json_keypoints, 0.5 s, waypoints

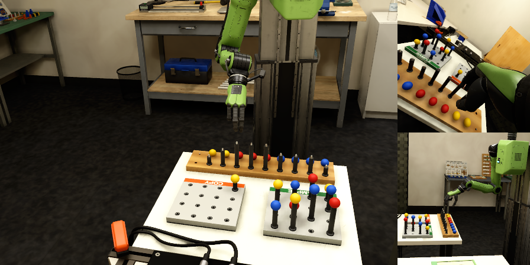R 410 -231 148, 15 -2 -99, 97 -17 16, 32, tips 15 23 124, 23 71 126, 7 71 125, -10 40 66. Camera 1575 -295 742, -88 -6 -47, -4 100 -5
{"arm": {"points": [391.0, -228.1, 266.0, 384.1, -226.4, 143.4, 435.1, -235.3, 151.6], "thumb": [14.8, 23.1, 124.1], "index": [23.5, 70.6, 125.6], "middle": [6.7, 70.5, 125.1], "ring": [-10.2, 40.5, 66.0]}}

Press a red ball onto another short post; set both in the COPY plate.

{"arm": {"points": [390.9, -227.4, 158.0, 383.7, -225.8, 35.4, 435.0, -232.4, 43.4], "thumb": [15.0, 22.3, 124.0], "index": [23.5, 71.4, 125.6], "ring": [-10.1, 40.5, 66.0]}}
